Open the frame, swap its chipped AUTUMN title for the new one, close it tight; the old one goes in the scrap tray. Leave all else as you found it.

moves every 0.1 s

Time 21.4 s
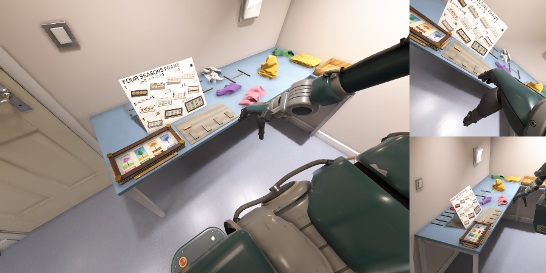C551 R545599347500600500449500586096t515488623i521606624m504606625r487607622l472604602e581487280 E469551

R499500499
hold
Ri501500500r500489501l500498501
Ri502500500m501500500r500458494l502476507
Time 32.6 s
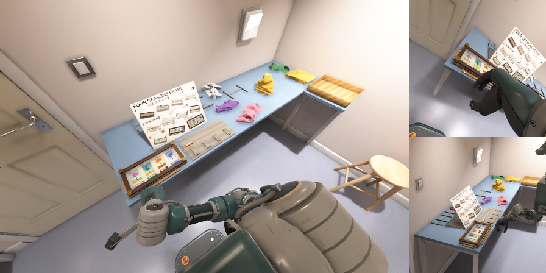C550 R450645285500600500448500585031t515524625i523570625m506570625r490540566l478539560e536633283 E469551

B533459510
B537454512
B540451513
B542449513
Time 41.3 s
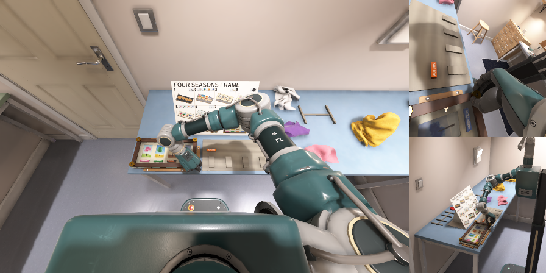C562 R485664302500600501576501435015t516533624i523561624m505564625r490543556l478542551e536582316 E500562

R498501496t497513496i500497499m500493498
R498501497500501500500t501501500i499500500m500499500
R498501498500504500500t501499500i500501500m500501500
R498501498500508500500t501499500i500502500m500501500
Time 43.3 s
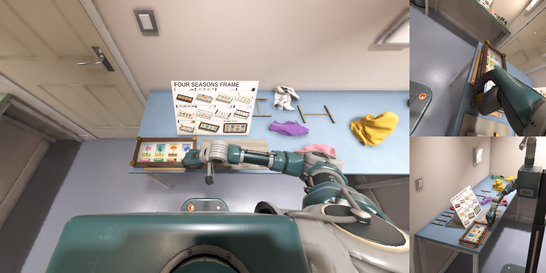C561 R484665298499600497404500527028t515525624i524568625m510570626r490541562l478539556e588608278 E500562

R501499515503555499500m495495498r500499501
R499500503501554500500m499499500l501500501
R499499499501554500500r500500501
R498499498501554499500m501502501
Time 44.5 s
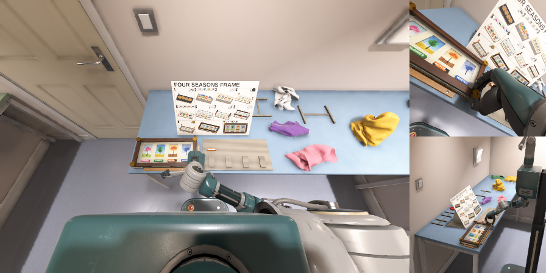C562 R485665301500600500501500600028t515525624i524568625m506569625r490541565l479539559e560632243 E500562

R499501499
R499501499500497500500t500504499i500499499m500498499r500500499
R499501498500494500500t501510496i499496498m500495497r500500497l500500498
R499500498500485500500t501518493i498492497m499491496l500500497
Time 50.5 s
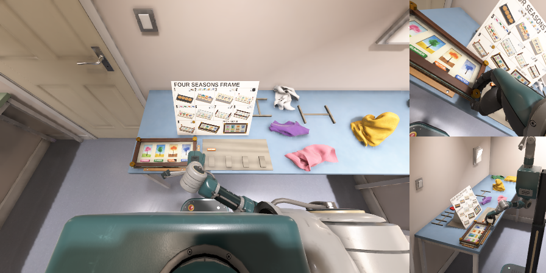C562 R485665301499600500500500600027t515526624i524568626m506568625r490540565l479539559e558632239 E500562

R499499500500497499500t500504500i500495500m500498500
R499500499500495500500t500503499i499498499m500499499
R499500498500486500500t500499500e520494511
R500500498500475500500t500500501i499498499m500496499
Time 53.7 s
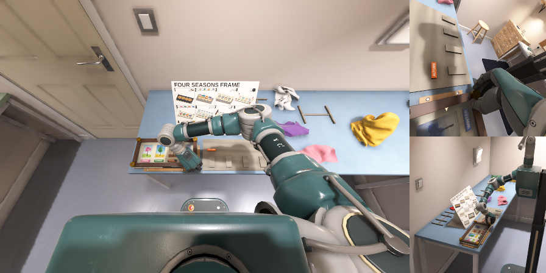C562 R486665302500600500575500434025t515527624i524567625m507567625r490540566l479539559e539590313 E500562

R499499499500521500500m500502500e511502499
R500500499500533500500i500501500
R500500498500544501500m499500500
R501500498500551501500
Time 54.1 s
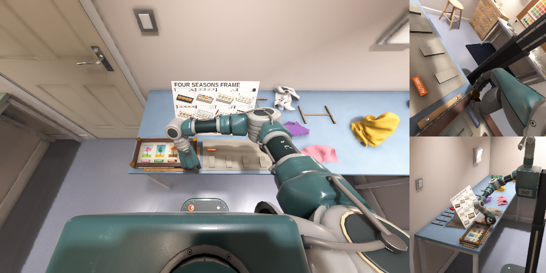C562 R486665302500600500537500407030t514524624i524569625m507569625r490540566l479539559e548592311 E500562

R502499498500553500500e545509485
R501500498500553501500t501501500
R500500498500553501500
R500500497500554501500
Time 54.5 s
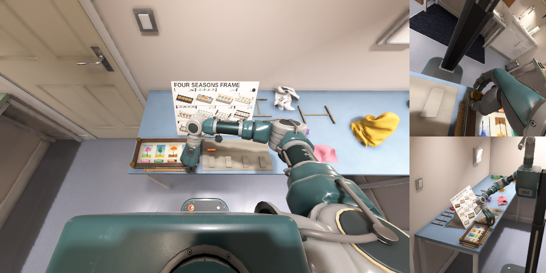C562 R486665302500600500459500409029t515525624i524569625m506569625r490540566l479539559e567597303 E500562

R499499497500554501500e545505473
R499499498500553501500
R498499499501551501500
R497499500501551501500m499496499e526520457
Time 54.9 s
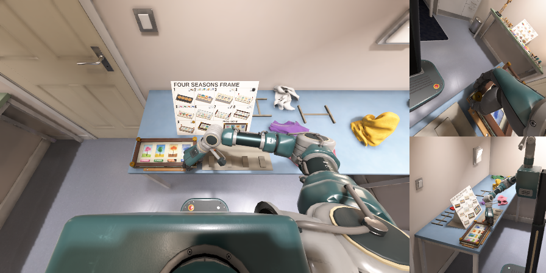C562 R486665301501600499410500456030t515525624i524569625m508572626r490540566l479539559e583599291 E500562

R497499503502551501500
R498500499501551501500m500499500e507533446
R497499499501553501500
R497499498501554501500
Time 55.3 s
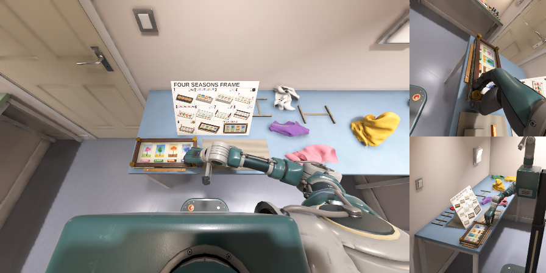C562 R486664301500600499405500530028t515525624i524569625m506568625r490540566l479539559e586613268 E500562

R497499499501554500500
R498500500501554500500
R498500500501554499500e449530451
R499500500500548499500
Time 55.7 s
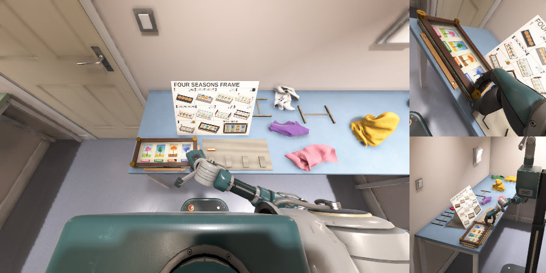C562 R485665301499600499456500590029t515525624i524569625m507569626r490540566l479539559e570628246 E500562

R499499500501535499500
R499500499501521499500
R499500499500509499500
hold
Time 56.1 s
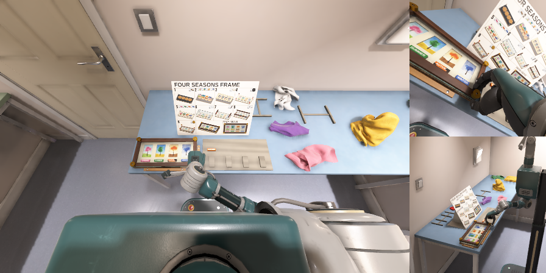C562 R485665301499600500500500600029t515525624i524569625m507569626r490540566l479539559e558632238 E500562

hold
Rt500502500i500498500m500497499
R499500499500499499500t500505500i500496500m500494500
R499500499500496499500t500505500i500496500m500499500
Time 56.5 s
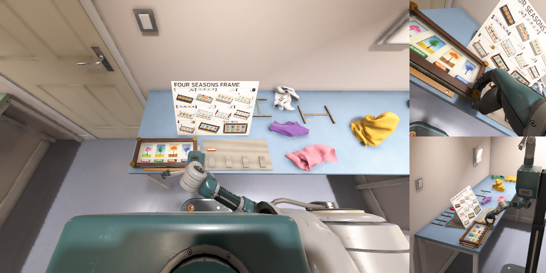C562 R485665301500600500499500600024t515528624i524566625m507568626r490540566l479539559e558632238 E500562

R499500499500492500500t500501500i500498500m500499500
R499500498500483500500t500505498i499499499m500496498
R499500498501472500500t501513496i499495499m499492497r500500497l500500498e535489521
R500500499500460500500t502521492i499491497m499488495l501500497
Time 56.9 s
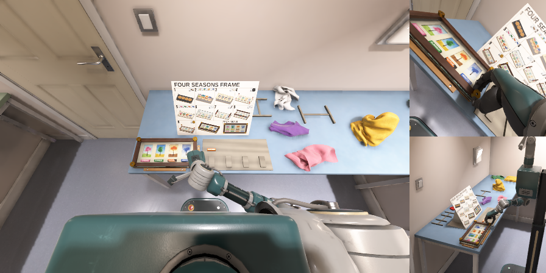C562 R485665301500600501467500594016t516534623i523564625m506566625r490540564l479539558e567630243 E500562

R500500499500451500500t502519493i499490497m499488495r500500497
R500500499500448500500t501519493i499490497m500487495r500500497l501501497
R499500499500447500500
R499500499500447500500t501519493r500500497l500500498
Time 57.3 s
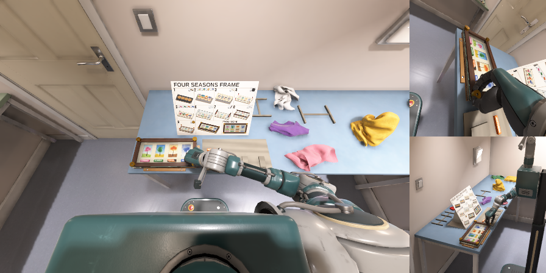C562 R485665301501600501410500544014t516534623i524562624m506565625r490540561l479540555e584617264 E500562

R500500499499448500500t501520492r500500497l500500498
R499501499499449500500
R499501499499449500500m500489496r500501497l500501498
R499501499500449500500e479482539
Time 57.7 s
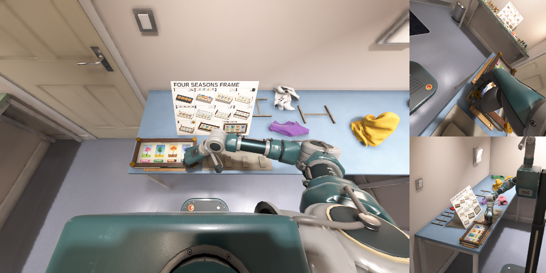C562 R486664301500600501405501469014t516534623i524561624m506565625r490541558l479540553e585601287 E500562

R498501499500448499500
R498501499499447499500t501521492r500501499l500501499
R498501499499446499500
R497501499499446499500t500520493i499494498m500491497r499501499l500501499
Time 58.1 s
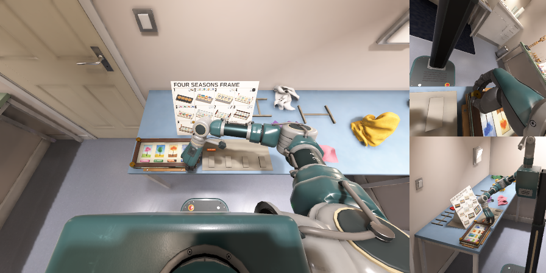C562 R486664302500600501454501411014t516533623i524561624m506564624r490542556l478541551e571597300 E500562

R497502499500447499500
R497502498500447499500t499519493m500492497r499501499
R496502498500447499500t499518494i499495499
R496502497500447499500t498517494m500493498e455488515
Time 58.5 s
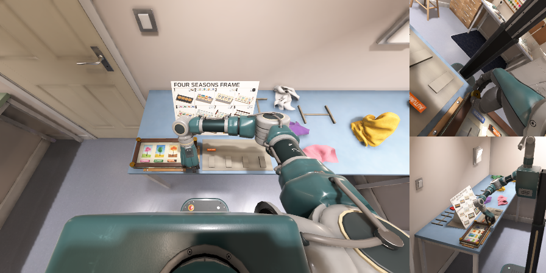C562 R486664302499600500531501405015t517533623i524562624m507564625r489543556l478542551e552594309 E500562

R496502497500448499500
R497502497500458499500t498516494
R497502497500472499500
R498502497501485499500t497516494
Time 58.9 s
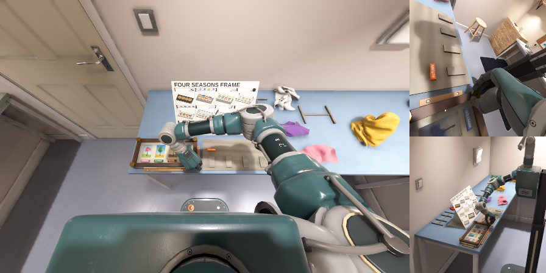C562 R486664302500600500575500434015t517533623i524562625m507564625r489543556l478542551e540589313 E500562

R498502497t497518494i498494498m499492497
hold
Rt498519493
Rt498515495i499495498m500493498
R498502498500502500500t499506498i500498499m500497499
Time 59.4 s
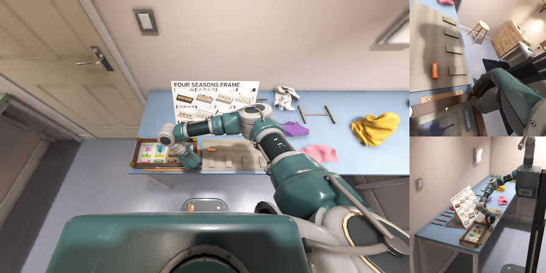C562 R486664302500600500576500435015t516533623i523562624m506565625r489543556l478542551e539589313 E500562

R499502499500505500500t500499500i500501500m500501500
R499502499500513500500m500501500
R500502499500524500500t500498500i500502500m500502500
R500501499500537500500t500498500i500503500m500502500
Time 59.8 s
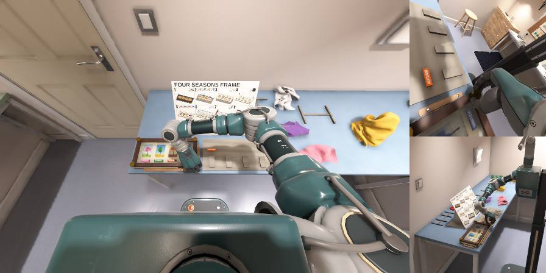C562 R486664303500600500556500417020t516531623i523564624m506567625r489543556l478542551e543591312 E500562

R501500498500547501500t500498500i500503500m500502500e534509491
R502500498500552501500
R501500498500553500500
R500499498500553500500t500498500r500499502l500499501
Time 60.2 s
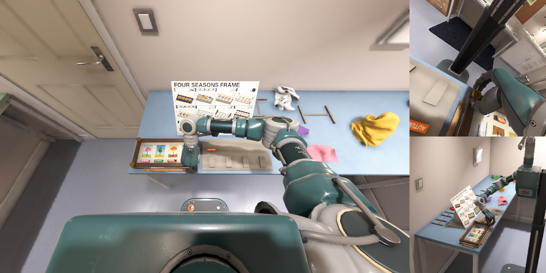C562 R486665302501600500482500402023t516529623i523567625m506569625r489543556l478542551e559596306 E500562

R500499497501553501500t500497501i500501501r500498506l501498505e547507477
R500500497501553501500t499496501i500502501r500500505l500499504
R499499497500553501500r500499503l501498504
R499499497500552501500r500500502l501498503
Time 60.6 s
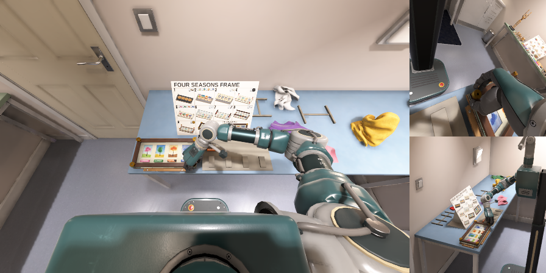C562 R487665302501600500417501444028t515525624i523568625m506569625r490541561l478539556e578599295 E500562

R498499497501551501500l501499503
R497499497501550502500r500500502e523520457
R497499498501549502500r500500502
R498499498501550501500r500500502l500500501e504533447
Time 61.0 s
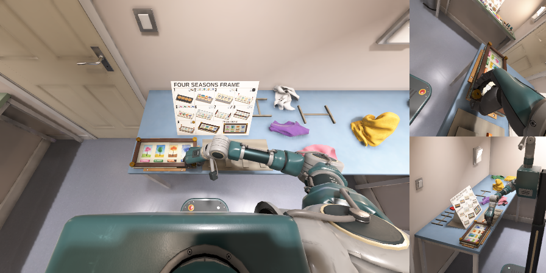C562 R486665301500600499401500516028t515525624i523569625m506569625r490541564l479539558e588606279 E500562

R497499499501552500500r500500502l500500501
R496499499501554500500
R497499500501554500500r500499501
R497499501501554500500
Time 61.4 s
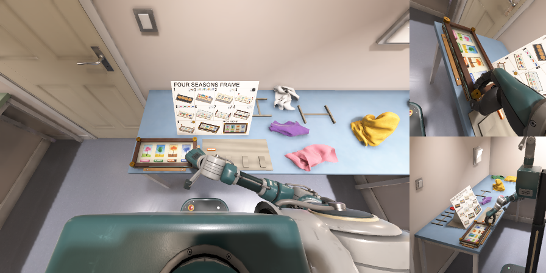C562 R485664301499600499434500575028t515525624i523569625m506569625r490541565l478539559e579622255 E500562

R497499501501554500500e446529451
R498500500501546499500
R499500500501533499500
R499499500501519499500
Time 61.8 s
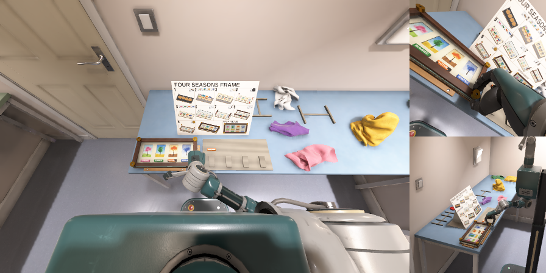C562 R485665301499600500497500600028t515525624i523569625m506569625r490540566l478539559e560632238 E500562

R499499500
hold
hold
Rt500501500i500499500
Rt500505500i500495500m500495500
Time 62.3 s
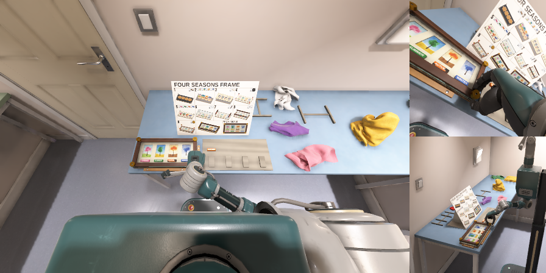C562 R485664301500600500500500600028t515525624i523568625m506569625r490540566l478539559e557632237 E500562

R499500499500499500500
R499500499500497500500t500501500i500499500m500498500
R500500499500492500500t500505499i500498499m500498499
R500500499500482499500t501514496i499494498m500494497r500501498l501501498
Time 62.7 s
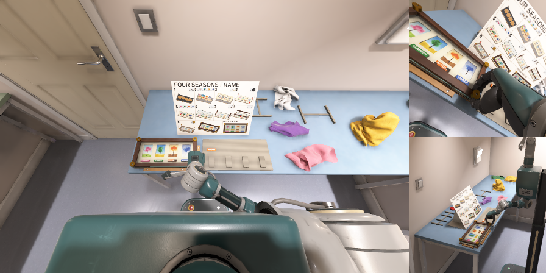C562 R485665301500600500494500600021t515529624i523565625m506566625r490540566l478539559e559632238 E500562

R500500499500471499500t502522492i499489496m500490495r500500497e535489523
R500500499500460500500t502522492i499488497m500489496l501501497
R500499499500452500500i499488496m499488496r500500497
R500499498500448500500r500500497l500500498
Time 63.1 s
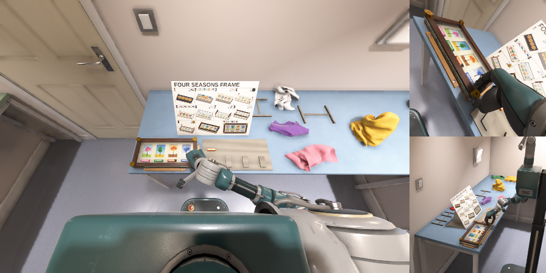C562 R485665301501600500442500581015t516533623i524563625m506565625r490540562l479540556e576625251 E500562

R500500498500447500500t501520493m499489496l500500498
R501500498500447500500t501517494i498491497m500491496r500501497l500500498
R501500499499448500500t501515495i498493498m501492497l500501498
R501501499499449499500t501512496i499494498m501494497r500501497l500501498
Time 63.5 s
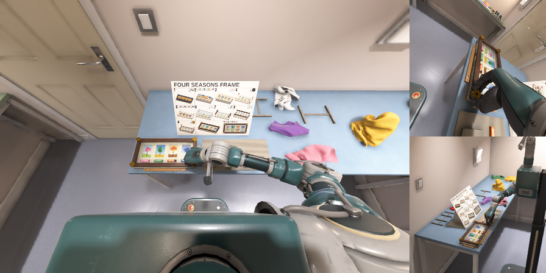C562 R486664301500600501401500516015t515533624i523563625m506564625r490541559l478540554e587609275 E500562

R501501500499449499500t501510497i499495499m500494498l500501498
R501501500499449500500r500501498l500501498
R501501500499448500500t501512496i499493498m500493497e471489534
R500501500500447499500m500492497r500501499
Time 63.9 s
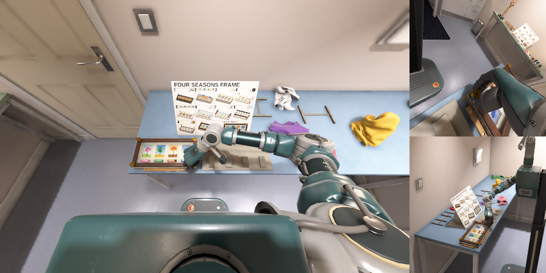C562 R486664302500600501418500443016t515533623i523563625m506565625r490542557l478542551e580599293 E500562

R500502500500447499500r500501499
R500501501500447498500t502515495i499492498m500491497
R499501501500447498500t502518494i499491498
R499502501500447499500i499491497m500490496
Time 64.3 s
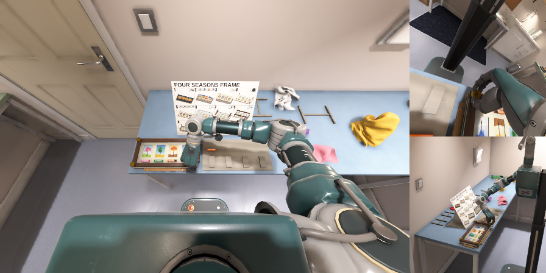C562 R486664302499600500483500401016t515533623i524562625m506565624r490543556l478542551e562597305 E500562

R499501500500448499500m500491497
R498501500501448498500t502516494i498493497e456487516
R498501500501449499500t502515495i498494498m499492497
R498501500501459499500
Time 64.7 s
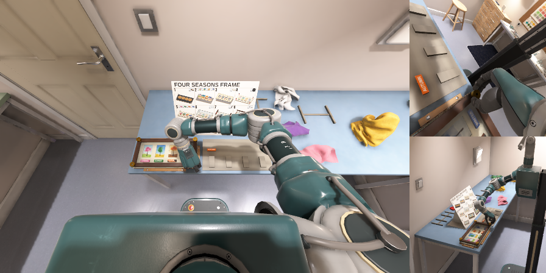C562 R486664302499600500557500418016t515532623i523562624m506564624r490543556l478542551e544592312 E500562

R498501500501472499500t502517494i499492498
R499501499501486500500t502519493i499491497m500491497
R499501499500496500500t502520493i499490497m500490497
hold
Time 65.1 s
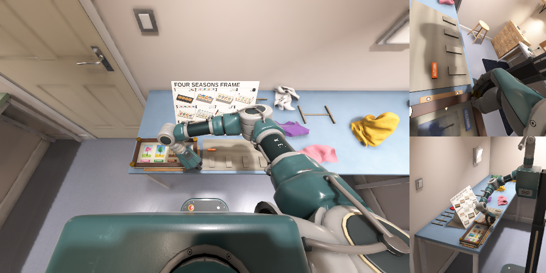C562 R486664303500600500577500436015t515533623i523562625m506564624r490543556l478542551e539590313 E500562

Rt502519493i499491497
Rt501515495i499493498m500493497
R499502500501502500500t500506498i499497499m500497499
R500502500501505500500t500499500i500501500m500501500
R500501500501514501500t500499500i500501500m500501500
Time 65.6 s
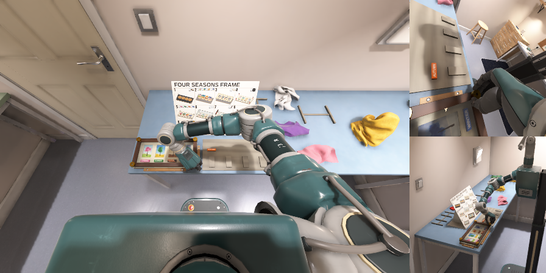C562 R486664303500600500575499434017t515531623i523563625m505565625r490543556l478542551e539590313 E500562

R500501499501524501500t501499500i500502500m500502500
R500501499500537501500t501498500i500503500m500502500e524508494
R501501499500548500500t500497500i500503500m500502500
R501500498500553500500
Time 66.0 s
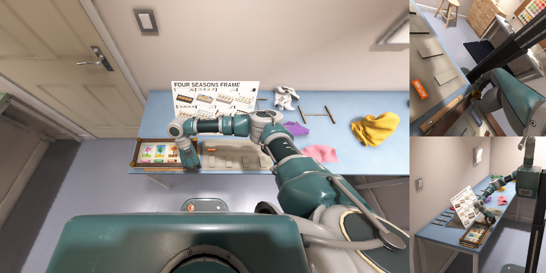C562 R486664303500600500532500405023t516529624i523566625m505568625r490543556l478542551e550594310 E500562

R501499497500553501500t500499500e545510483
R500499497500553501500t500498500i500501500r500498503l500500502
R500499498500554501500r500498506l501498505
R500500497500554501500t500497500i500501500m501500500l500499503
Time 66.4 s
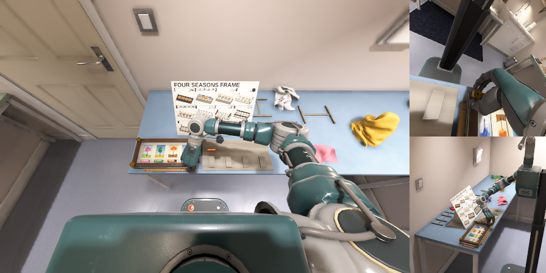C562 R487665302501600500454500411026t515527624i524567625m505569625r490541559l478541553e568598301 E500562

R499499497501554501500r500500504l500499502e544505471
R498499497501553501500r500500502l500500502
R498499497500551502500r500500502
R497499498500550502500t500500501
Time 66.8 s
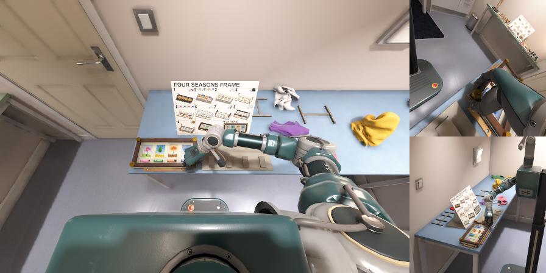C562 R487665301501600500405501470028t515525624i524568625m507569625r490541563l478540556e584601288 E500562

R497498498501549501500l501499501
R497498497501550501500
R496498498501552501500
R496499499501554501500
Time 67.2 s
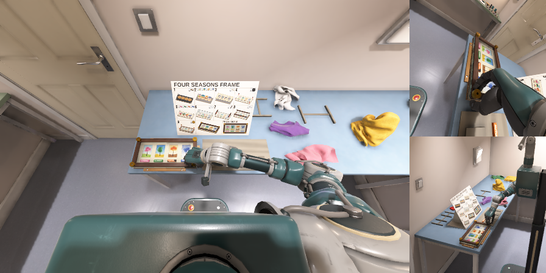C562 R486665301500600499406501534028t515525624i524568625m507569625r490541564l479539557e587612269 E500562

R497499500501554501500
R497499500501554500500i500501501r500500501l500500501
R497498501501555499500r500500502l500500502
R498499501501547499500
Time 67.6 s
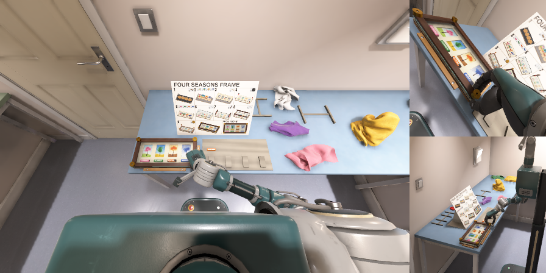C562 R485664301499600499468501595028t515525625i524569626m507569625r490541565l479539558e569628247 E500562

R499499500501533499500
R499499500501518499500
R499499500501507500500
R499499500501502500500
